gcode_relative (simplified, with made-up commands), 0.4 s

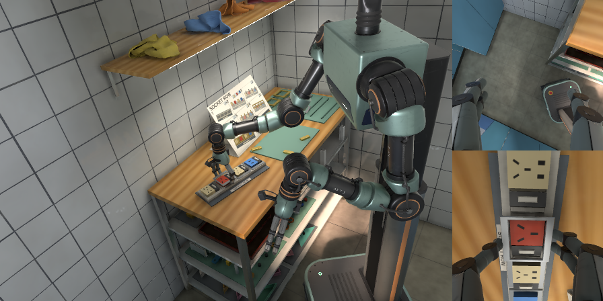R 548 -256 53, 0 -1 -100, 65 -76 1, 75, tips 0 -48 146, 12 45 146, -12 44 147. L 385 249 216, 29 0 -96, -35 -93 -11, 126, tips 0 75 145, 12 -74 147, -12 -74 147. Base. Camera 454 954 1011, 5 -83 -56, -99 5 -15

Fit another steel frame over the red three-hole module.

T1 G91 G1 X-1.0 Y-0.5 Z-10.6 A0.0 B0.0 C0.0 S60.6
